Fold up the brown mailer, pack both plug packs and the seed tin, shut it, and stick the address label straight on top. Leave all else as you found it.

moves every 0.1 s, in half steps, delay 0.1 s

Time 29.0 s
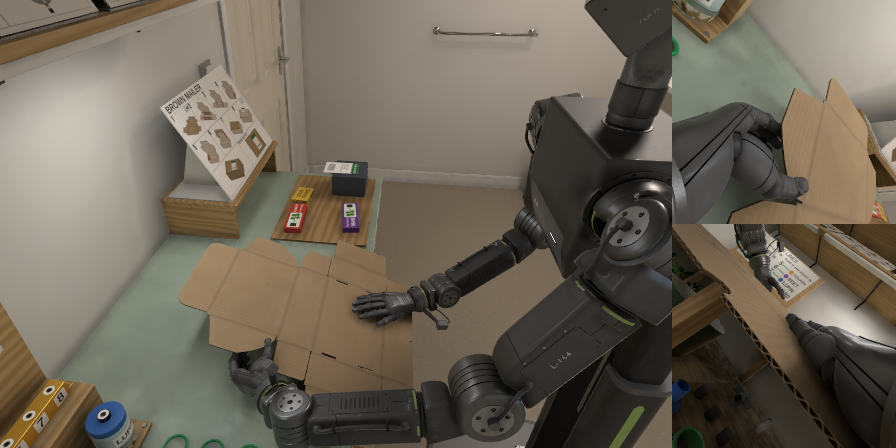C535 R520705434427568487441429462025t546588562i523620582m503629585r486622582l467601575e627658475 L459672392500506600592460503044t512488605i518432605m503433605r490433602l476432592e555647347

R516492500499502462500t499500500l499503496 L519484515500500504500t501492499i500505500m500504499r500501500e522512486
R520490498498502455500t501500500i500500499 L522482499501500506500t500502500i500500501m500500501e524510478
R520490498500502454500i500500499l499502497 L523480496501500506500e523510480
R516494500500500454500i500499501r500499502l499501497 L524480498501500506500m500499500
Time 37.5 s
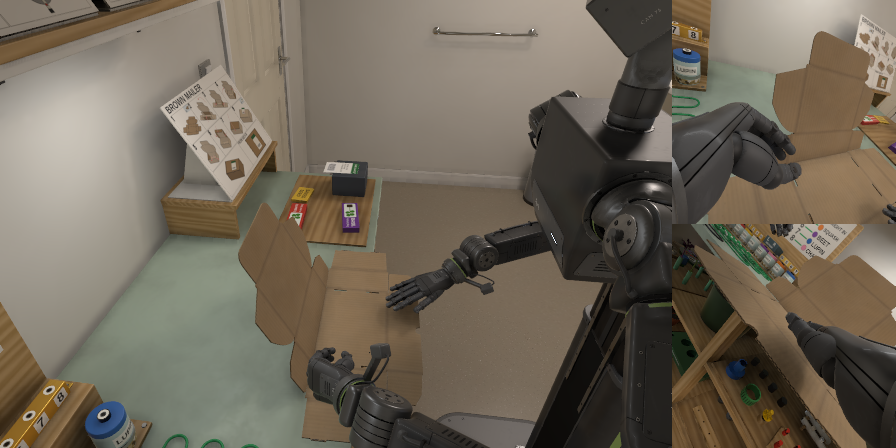C535 R549694434464592486414462466024t547587562i523621582m504627588r486621584l466605570e653648472 L501654370522552583597491479010t513473604i517452606m503450605r489453602l477451591e576619290

R599510498495502512500 L528502567472528524500t500495500m500505500l500504500
R592514498495502512500m500501499 L524504573473528526500t500495500m500505500
R565532499494502510500m500501498 L523504576473526526500t500495500m500504500
R533550498496500509500 L523504576473526526500m500501500
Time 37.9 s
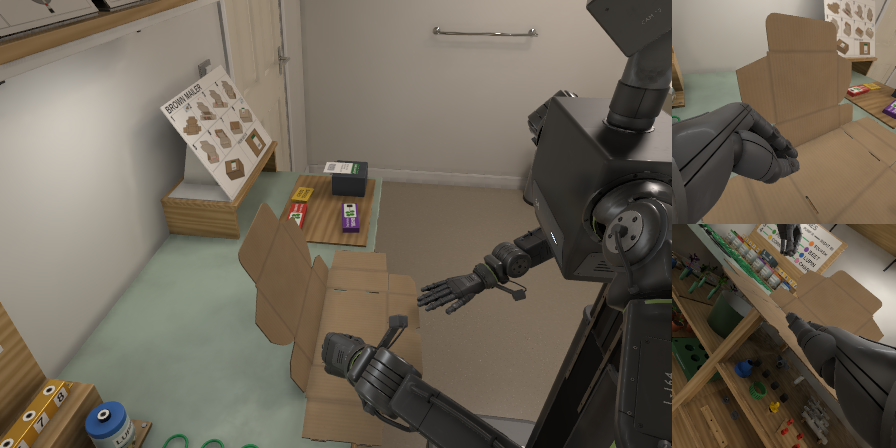C535 R566695433457589484417454469025t547587562i523621582m504629586r486619585l466605570e667637473 L506655379527569567594498465000t513468605i517457606m503456605r489458602l477456591e572619292

R511562499496500509500 L523504576473526526500t501491497i500506498m500502499
R502564499496500509500m500501498 L522506574473526526500t502481492i499511496m501505498e458526544
R493560495496502509500m500501499 L522506574473526526500t501488495i499507497m500503498
R485552490498504508500m500502498 L525506575473526526500t501497499i500503499m500501500
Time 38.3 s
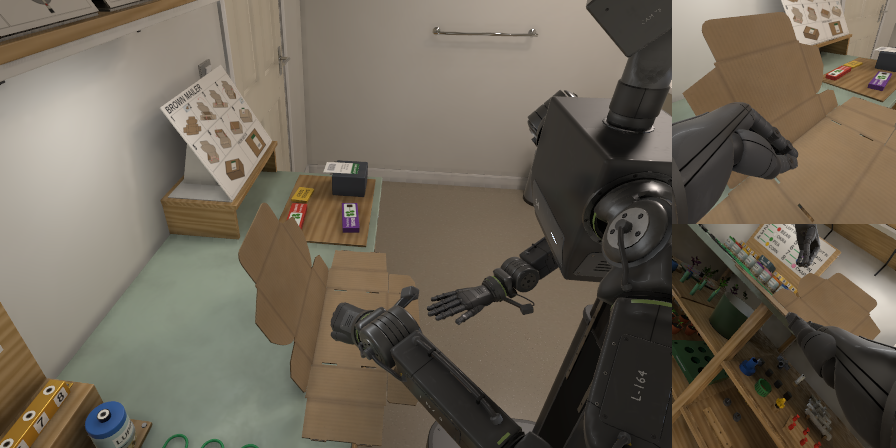C535 R570705433452586482420449470024t547587562i523621582m504628587r486619585l466605570e665638474 L510657392525583551586505450000t512464604i518458606m503459605r489458602l477456591e565624299

R471534480499508507500m500502497 L525506575473526526500t501498499
R460514472498510505500m500502497 L527506574473526526500t501498499
R450502468497514504500 L524506573473526526500
R450498468497514504500m500501498 L520512571475526525500
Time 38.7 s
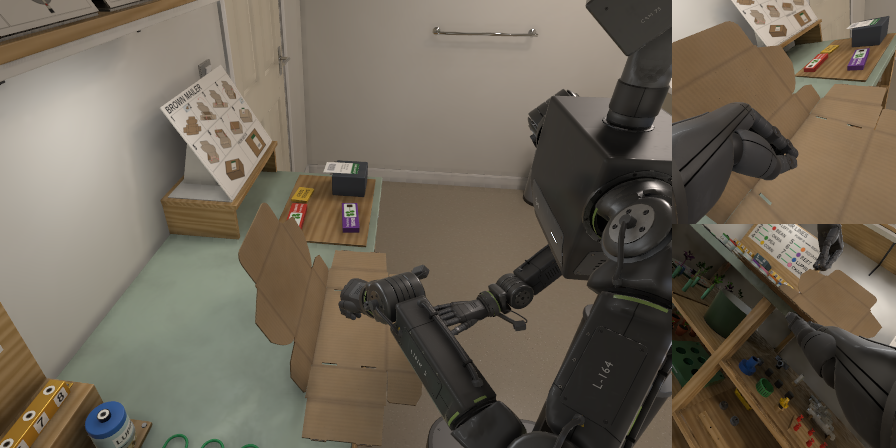C535 R564712429446583483421444475024t547587562i523621582m504628587r486619585l466605570e659644465 L515658406516594530575508434000t512465604i518457606m503459605r489458602l477456591e555630312

R467498477 L507524567478524521500
R483498489 L491540562482518517500
L466562550488510511500
L450580539
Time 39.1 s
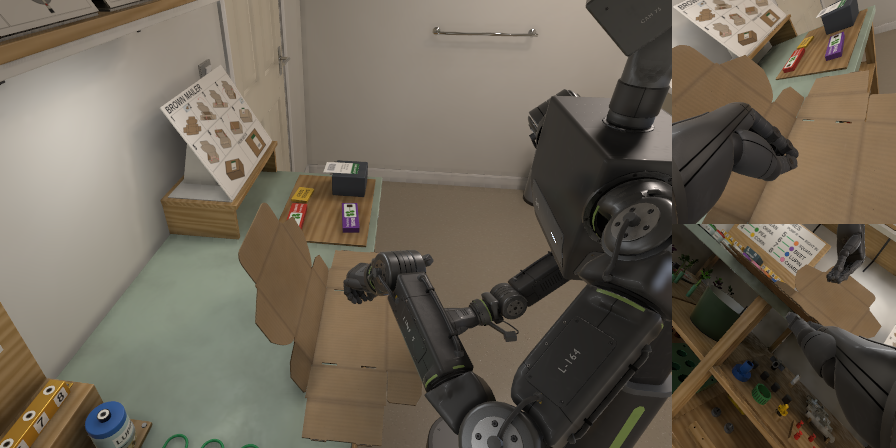C535 R558711425445582485421443480024t547587562i523621582m504627589r486619585l466605570e657646459 L514664417508598516564507424000t512465604i518457606m503459605r489458602l477456591e550634324

L452596524499502503500
L462602514
L480590504
L491570500
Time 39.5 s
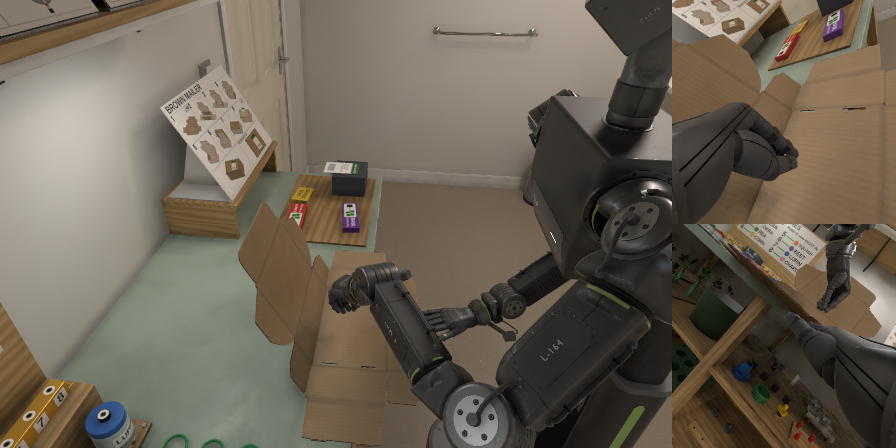C535 R558711425445582485421443480024t547587562i523621582m504627589r486619585l466605570e657646459 L507678422507599514563507422000t512465604i518457606m503459605r489458602l477456591e549637329

L497550499
R503496501 L499538498
R503480501 L499524498
R500462500502500499500 Lt501491497i499506498
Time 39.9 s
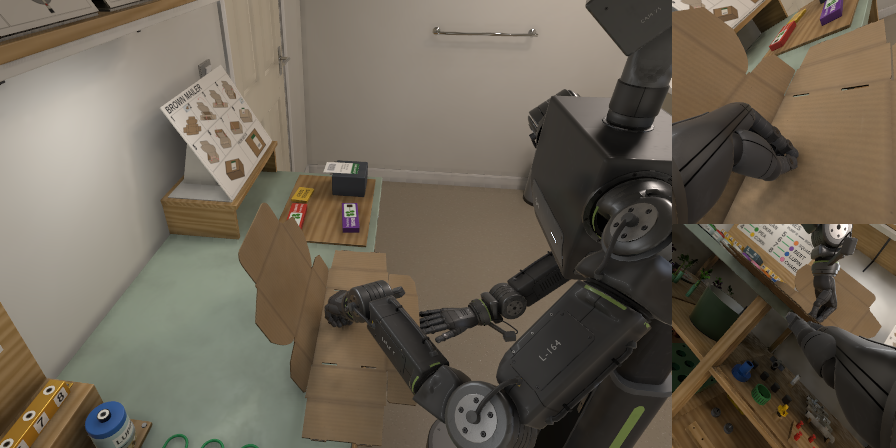C535 R558711425445582485421443480024t547587562i523621582m504627589r486619585l466605570e657646459 L505688422506599515563508423000t513465604i518457606m503460604r489458602l477456591e551640332

R494448501503500496500 Lt503479491i498513495m500504499
R488444502i500499500 Lt505469482i497519490m501507496
R481442503500500496500i500499500l500499501
R474444503500500496500i500501499r499501498 Lt504476486i497516492m500505498
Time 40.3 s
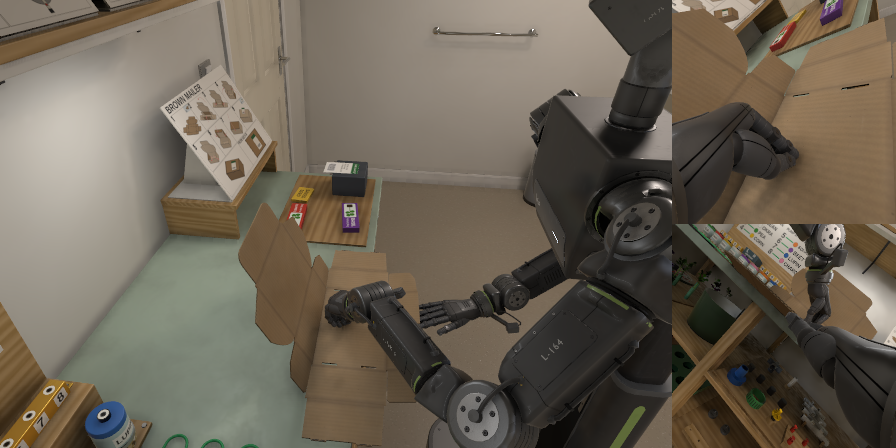C535 R558704426446583486420444479023t547587562i523620583m504626590r486619585l467604571e661644459 L505688422505599515563509423000t512461603i519459605m504461603r490459601l477456591e551640332

R468446504502500495500r499504495 Lt504474484i497518491m499505498
R459450504502500492500m499507492 Lt504474484
R451456506503500489500m498507490r498506493
R449464507503502485500i500500499m498508490r498506492
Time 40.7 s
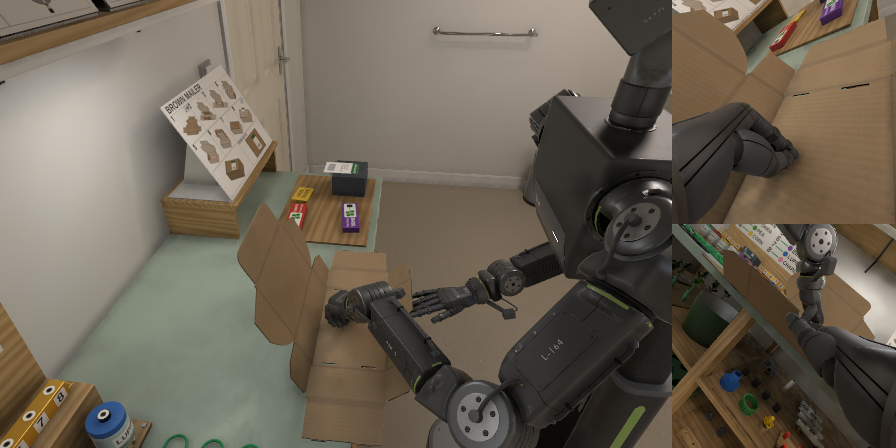C535 R553694426450586487417449478022t547587562i523621581m505623592r486618587l466603572e660644456 L505688422505599515563509423000t512459602i518458605m504461603r490459601l477456591e551640332

R447472508504502482500m498507490r499505492
R447480508506500481500i500500499m498507489r499505493 Lt504479486i498516492m500504498
R447490506506500481500m498507489r499504494 Lt502487492i499511495m499502500
R449500507506500481500m497506490r500502497e443536492 Lt500495497i500506498m499500501
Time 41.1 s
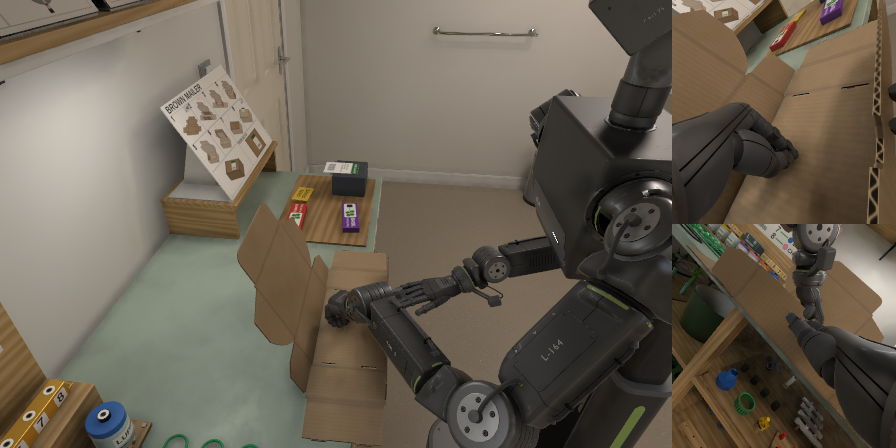C535 R545690428460591490412459477024t547587562i523620581m505627588r485621583l466603572e653648451 L505688422504599515563509423000t512459602i518458605m504461603r490459601l477456591e551640332

R455508506504500482500i500500501m497506491e445534503 Lt499504500i499500500m499497502
R464512506503500485500m497503495e453528510 Li498498500
R477510504m498501500r500501499e469516506 Li499500500m499497503
Rm501497506e483508502
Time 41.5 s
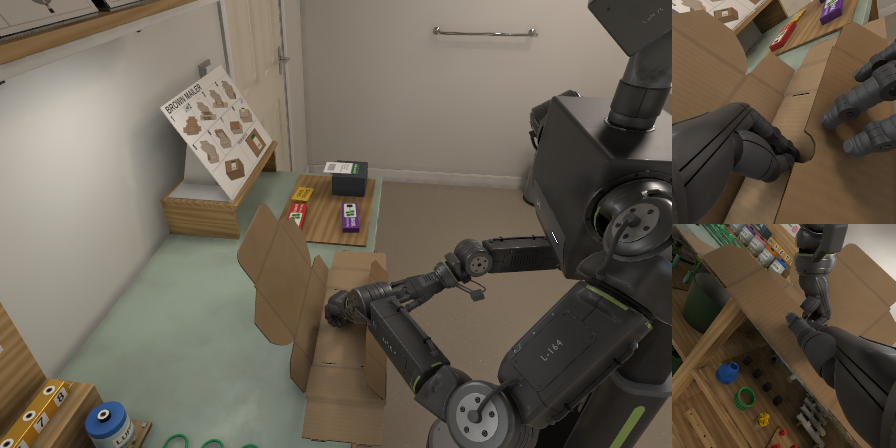C535 R539691429468595492409467476027t547587562i523621581m502632578r486621583l466603572e645653452 L505688422504599515563509423000t512462602i519458605m503462602r490459601l477456591e551640332

R493504499m502497507r498501498 Lt499501500m499496503
R495504498501500497500
Rm501496505r497501498 Lt500501500
Rm502498502 Li501500500
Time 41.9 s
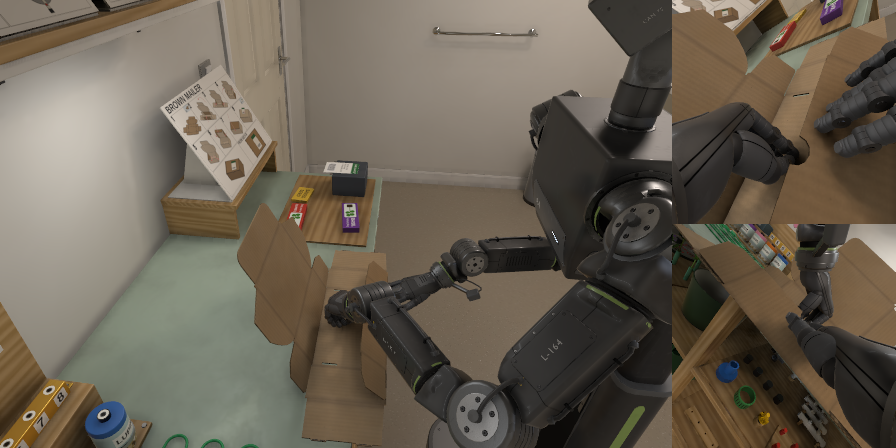C535 R538691429469595492408468476026t547587562i523620582m503632582r487621583l466603572e645653452 L505688422504599515563509423000t512463602i519458605m503462603r490459601l477456591e551640332

Rm502498502
Rm502497504r497502496 Lt500501500
Rm501496505r497502496e495504507
Rr497502496e492504514
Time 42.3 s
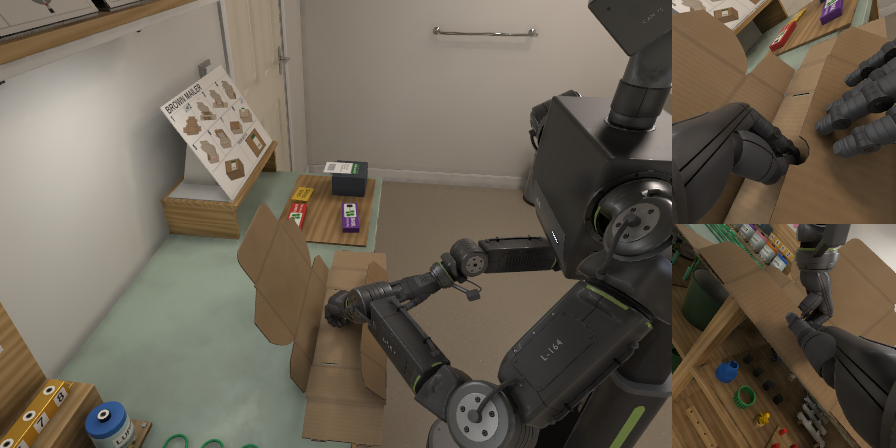C535 R538691429469595492408468476026t547587562i523620582m504631583r486621584l466603572e645653452 L505688422504599515563509423000t512463601i520458605m503462603r490459601l477456591e551640332

Rm501495505r497503495e492506518
R496506500m501496504r497503494e492506518
Rm501495505r497504493e489506517 Lt500501500m499495503
Rr497504492e489506517
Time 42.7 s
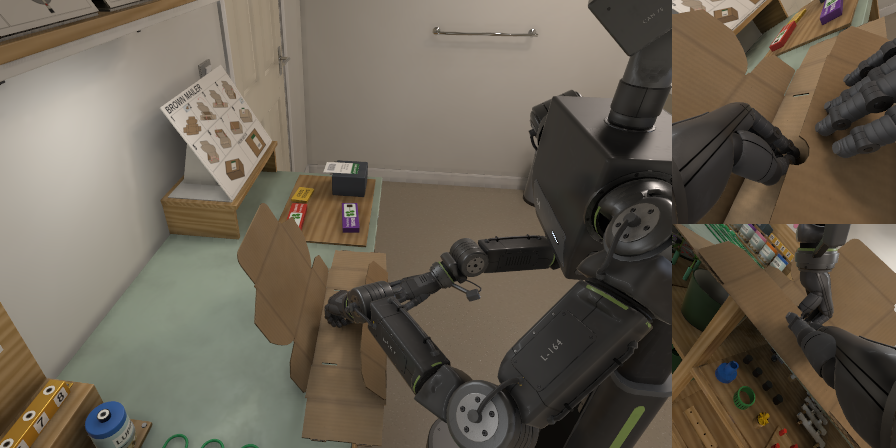C535 R538691429468595492408468476025t547587562i523620582m504630584r485622582l466603572e644654456 L505688422504599515563509423000t512463601i520458605m503462603r490459601l477456591e551640332

Rr498504491e489506517
R501506497r499504491e494504519
R520500496498500505500r501500498e521490525 Lt500501500
R544494492495500516500m500495506r502498504e551472527
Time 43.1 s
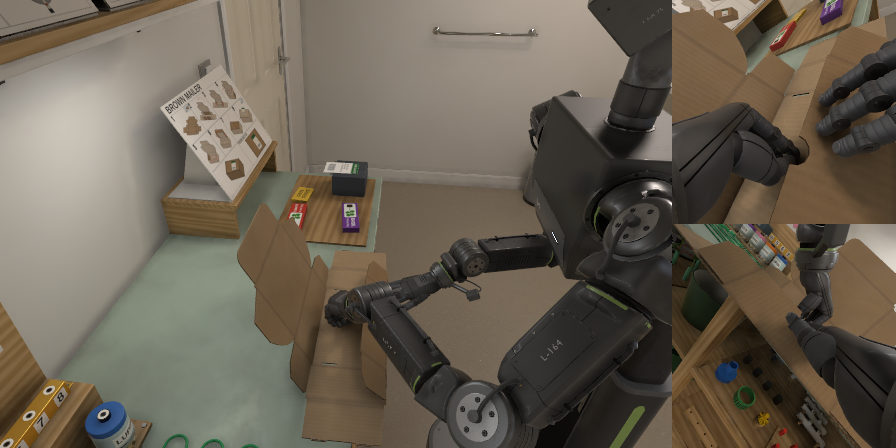C535 R539691429467594492409466477025t547587562i523620582m505629585r483626574l466603572e645654459 L505688422505599515563509423000t512463601i520459605m503462602r490460601l477456591e551640332

R565500490493500524500m499495506r502497506e575456516
R574508489491500525500m499496505e582448503 Lt500501500
R574496503487504514500m499498502r501497504e576448509
R570476519478508498500m499501499e565448524
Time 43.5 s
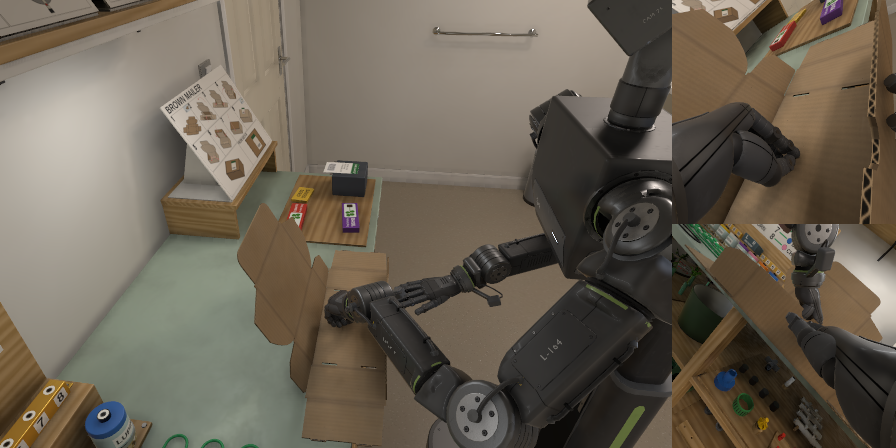C535 R550690428455588487414453479023t547587562i523620582m504624591r485623580l466603572e658646461 L505688422505599515563509423000t512464601i520459605m503462602r490460601l477456591e551640332

R555454534473510488500m499504496
R537444543472510486500m500504496 Lm498495503
R512442548469508489500
R494442551469506494500
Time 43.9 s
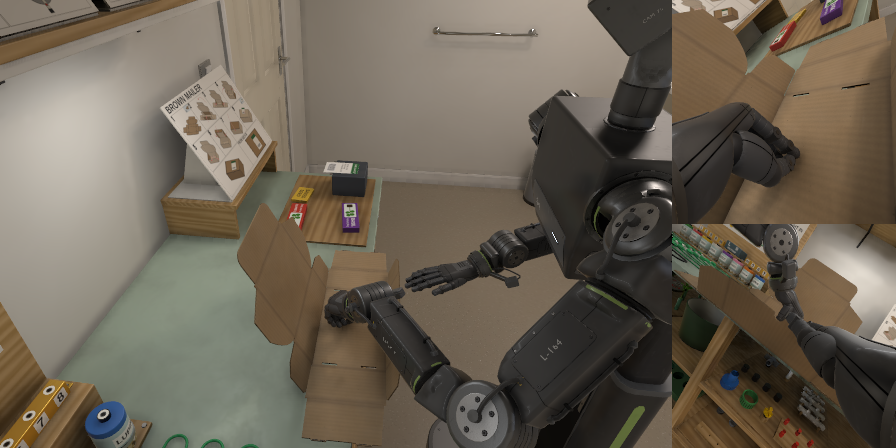C535 R558682433459588477411456491024t547587562i523620582m504628587r485621582l466603572e665639467 L505688422505599515563509423000t512464601i520459605m503462602r490460601l477456591e551640332

R480440552470506498500m500500499 Li499499500
R477440554470506500500m500500499
R475440555470506500500 Lm499495503
R475442550473506501500
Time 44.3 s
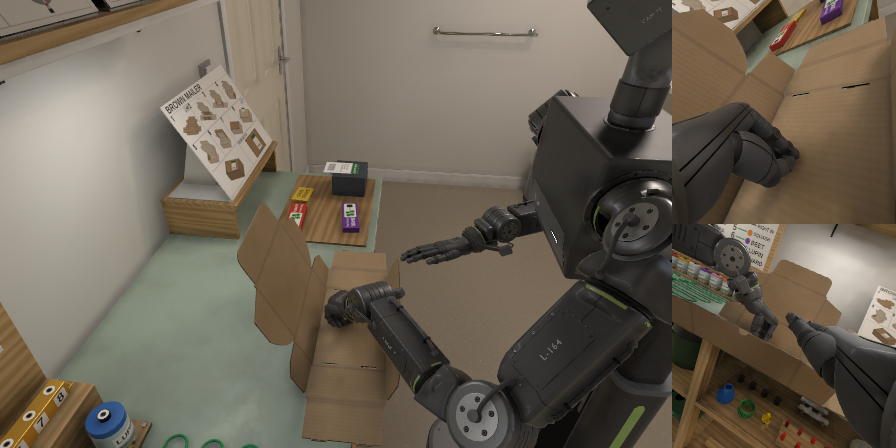C535 R555670444460582460410457504025t547587562i523620582m504628586r485621582l466603572e663636484 L505688422505599514563509423000t512464601i519459605m503462602r490460601l477456591e551640332

R482458535480504502500
hold
Lt500501500
hold
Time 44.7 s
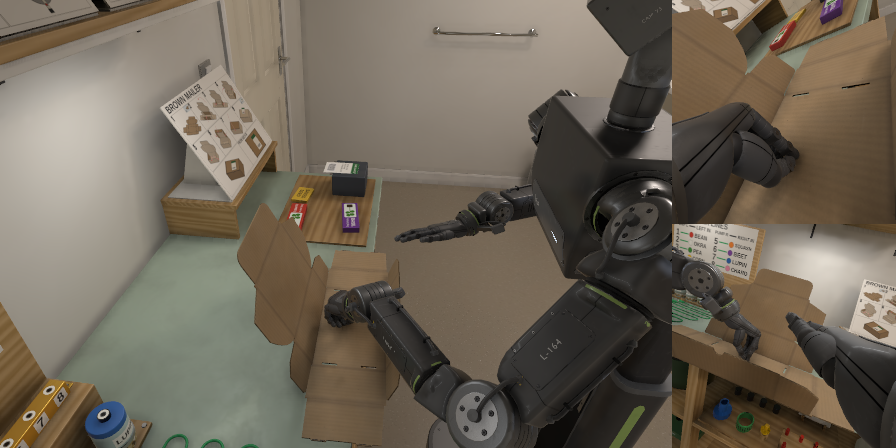C535 R553665448459578454410458509025t547587562i523620582m504629585r485621582l466603572e662635490 L505688422504599514563508423000t512464601i519459605m503462602r490460601l477456591e551640332

Li501498501
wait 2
R497502499
R495504498 Li500499500
hold
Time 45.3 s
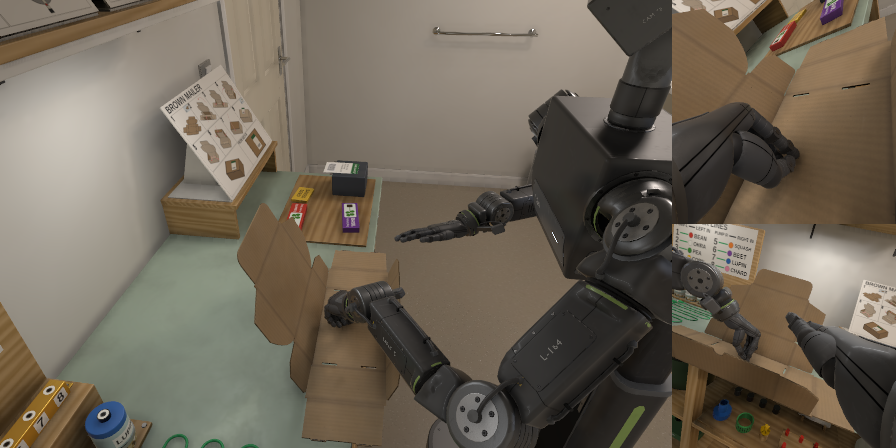C535 R552665448458578454410457509025t547587562i523620582m504629585r485621582l466603572e662635490 L505688422505599515563509423000t512464601i519459605m503462602r490460601l477456591e551640332

hold
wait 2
R500498496500498500500
R500490487497494504500
R499480473493486508500e489500517
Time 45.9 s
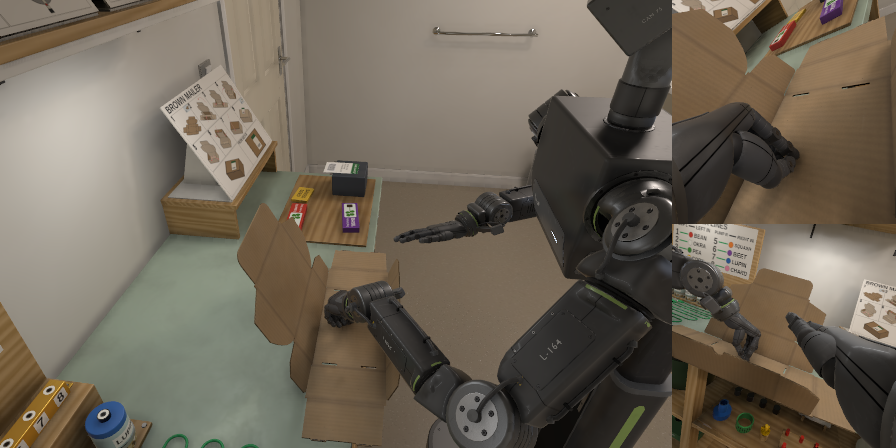C535 R552665448458578454410457509025t547587562i523620582m504629585r485621582l466603572e661635490 L505688422504599514563508423000t512465601i519459605m503462602r490460601l477456591e551640332

R499468460488480516500e484500525
R500458450485474522500e478498535
R502448449480474527500e472494545
R502442453478476530500e467492552
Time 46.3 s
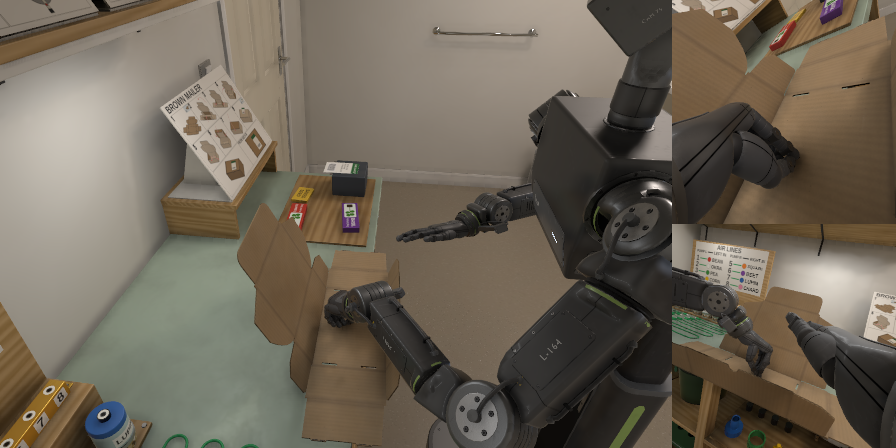C535 R552659440458570443414449501025t547587562i523620582m504629585r485621582l466603572e658635495 L505688422505599514563508422000t512465601i519459605m503462602r490460601l477456591e551640332

R500440463475484530500e462488560
R496446480475492525500e458484564
R491460496480502518500e452480567
R487478509486510508500e451476565
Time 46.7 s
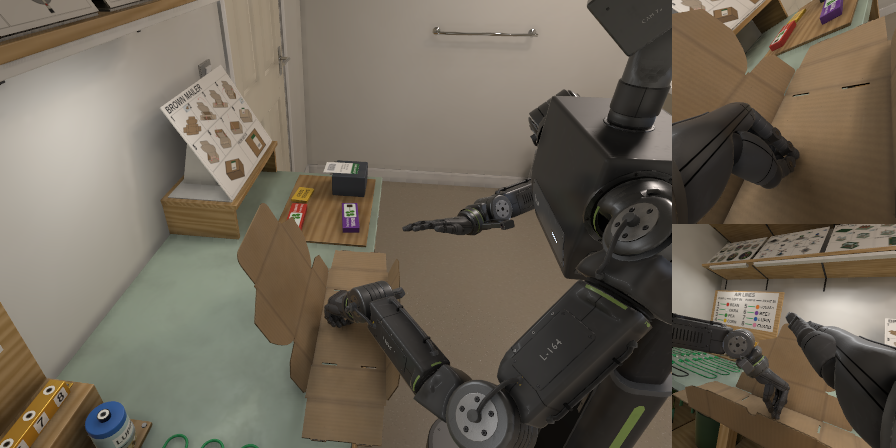C535 R552648434453554430424435502025t547587562i523620582m504629585r485621582l466603572e651632505 L505688422504599514563508422000t512465601i519459605m503462602r490460601l477456591e551640332

R481504524495520496500e450472564 Lm499496504
R483530532505524484500e452470558
R488550536516522475500e457470551
R496562539522520470500e464470542
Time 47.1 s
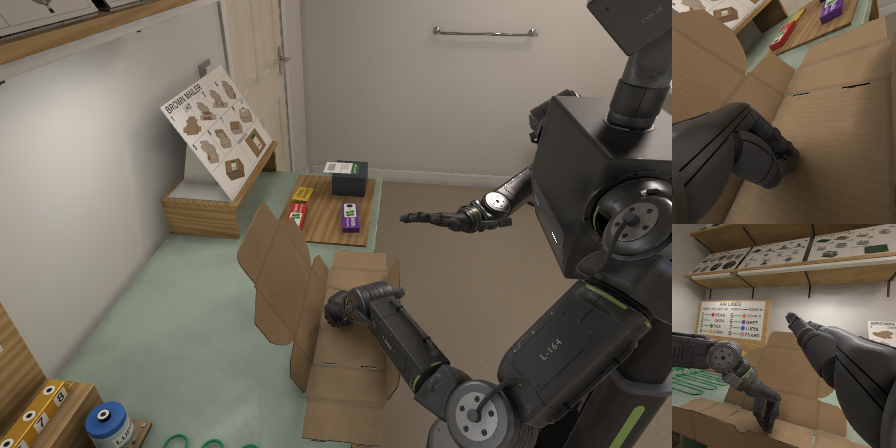C535 R549649439446553434423437512025t547587562i523620582m504629585r485621582l466603572e643627516 L504688422505599514563508423000t512465601i519459605m503462602r490460601l477456591e551640332

R504568537526516465500e468472538
R511564533526512468500e472474531 Li501498501
R514556526523506471500e478478526
R513540520518504479500e485484518
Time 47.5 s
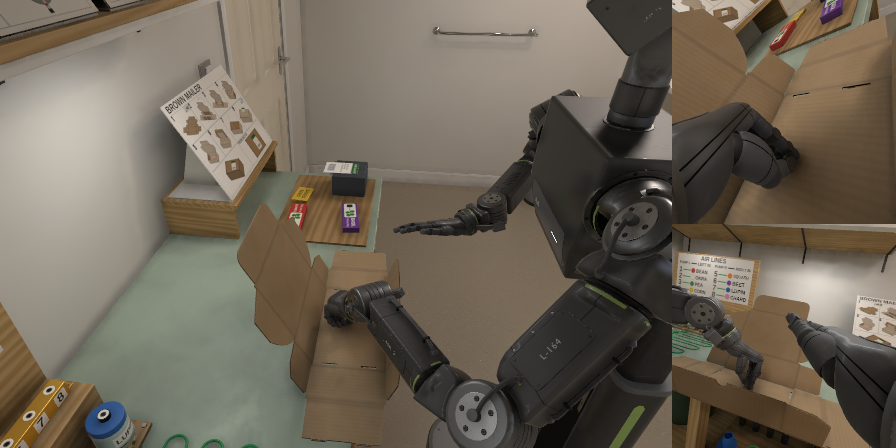C535 R550660445452570447414449512025t547587562i523620582m504629585r485621582l466603572e639624520 L504688422505599514563508423000t512465601i519459605m503463602r490460601l477456591e551640332

R508524511511502487500 Lm499495503
hold
hold
Li500499500
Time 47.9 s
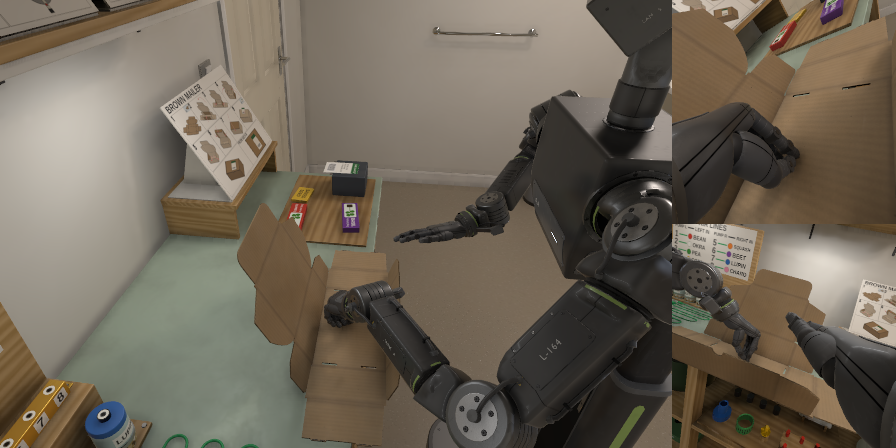C535 R552665448458578454410457509025t547587562i523620582m504629585r485621582l466603572e637622522 L505688422505599515563508423000t512465601i520459605m503462602r490460601l477456591e551640332

hold
hold
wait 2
R499498498 Li500501500
hold
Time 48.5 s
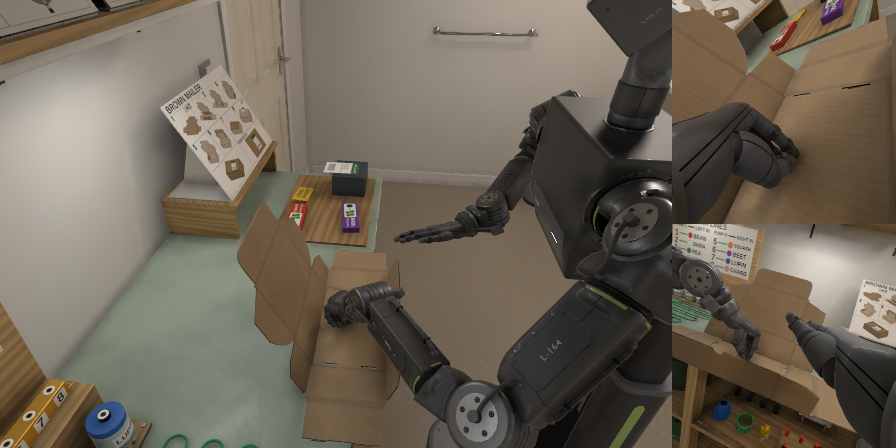C535 R552665448458578454410457509025t547587562i523620582m504629585r485621582l466603572e637622522 L505688422505599515563509423000t513465601i520458605m503462603r490460601l477456591e551640332

Lt499500500
hold
Lt499500500i499500500
hold
Li499501500
Re517508486 Lm499496503
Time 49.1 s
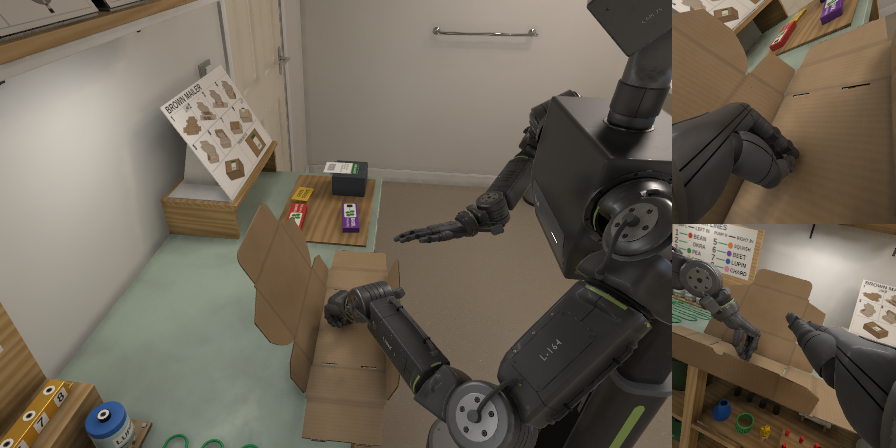C535 R552665448458578454410457509025t547587562i523620582m504629585r485621582l466603572e637622523 L505688422505599515563508423000t512465601i519458605m503462603r490460601l477456591e551640332

Re538518470
Re554524457
R499500498e556526451
Re542520461
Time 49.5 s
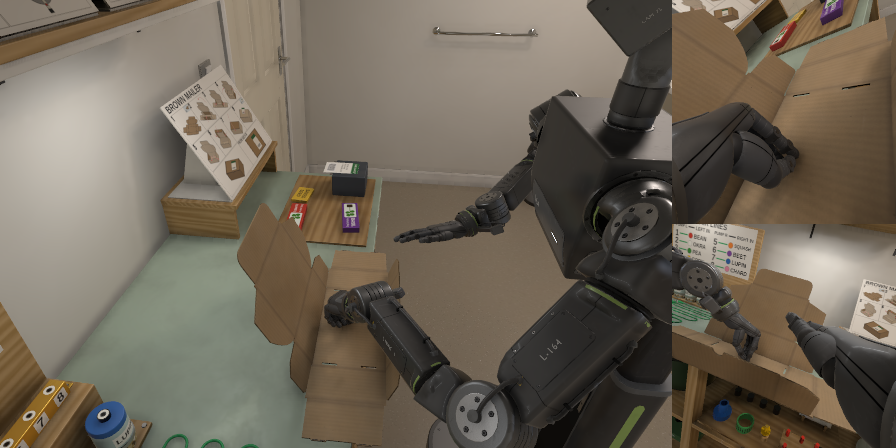C535 R552665448458578453410457509025t547587562i523620582m504629585r485621582l466603572e644625517 L505688422505599515563509423000t512465601i519458605m503462603r490460601l477456591e551640332

Lt499500500
hold
Li499502499
hold
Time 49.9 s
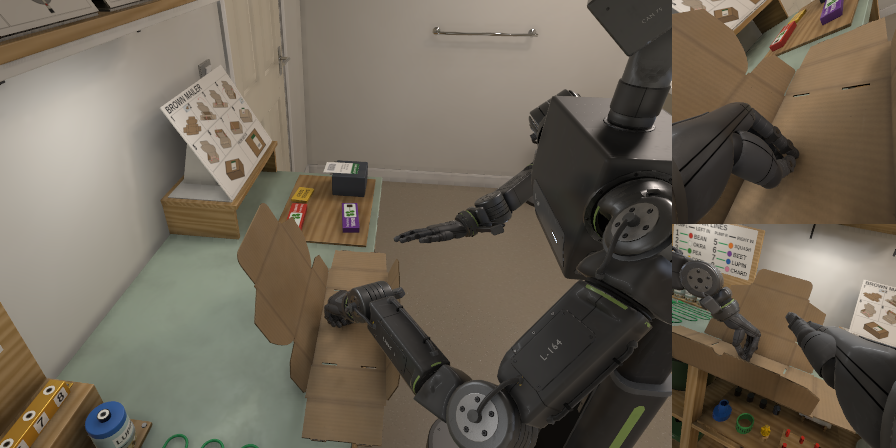C535 R552665448458578454410457509025t547587562i523620582m504629585r485621582l466603572e647627514 L505688422505599515563509423000t512465601i519458605m503462603r490460601l477456591e551640332

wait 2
Rt508493504i499496504m500498502 Li499503499
Rt519472518i497488512m500489510r501496505l501499501
Rt512447533i496480517m500479515r502490509l503496505
Rt483428538i496474517m500474515r503477517l506491509
Rt451427526m500475510r503474515l508490510 Li499503499
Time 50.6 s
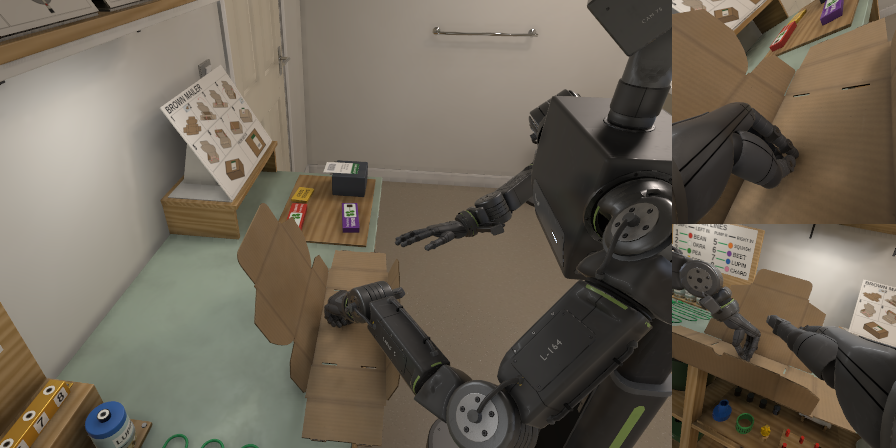C535 R552665448458578454410457509045t564552585i519606596m504613598r487614589l468601574e647627514 L505688422505599515563509423000t512465601i519458605m503462603r490460601l477456591e551640332

Rt457452511i499488506m500483506r502482510l507489509
Rt471474499m500489502r501490504
Lm500497503
R494500501499500498500t494502500i500493502m499495500r500495501l501496502
